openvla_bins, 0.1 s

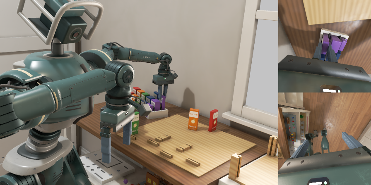R -59 152 881, -4 96 29, -39 25 -88, 110. L 128 20 1797, -5 96 29, -90 8 -42, 18. Base. Camera 647, 4 -96 -29

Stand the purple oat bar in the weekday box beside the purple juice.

128 128 128 128 128 128 255 128 128 128 128 128 128 68 128 128 128
